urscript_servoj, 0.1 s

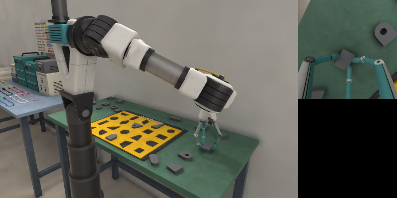R joints 44 56 -60 85 -115 78 104, 500 -344 17, 0 -3 -100, -19 98 -3, 36, tips 0 -34 199, 13 15 196, -13 14 196. Torso joints 516. Base. Camera -358 -816 572, 66 68 -31, 72 -69 0
servoj([0.7753, 0.9861, -1.0539, 1.4833, -1.9996, 1.3688, 1.8081])
rq_move(203)
set_thumb([0.000, -0.034, 0.199])
set_index([0.013, 0.015, 0.196])
set_middle([-0.013, 0.014, 0.196])
set_torso([0.516])
set_base([0.000, 0.000, 0.0000])

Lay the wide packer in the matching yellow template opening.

servoj([0.8013, 1.0021, -1.0536, 1.5405, -1.9864, 1.4095, 1.7881])
rq_move(224)
set_thumb([0.000, -0.009, 0.193])
set_index([0.006, -0.003, 0.192])
set_middle([-0.006, -0.003, 0.192])
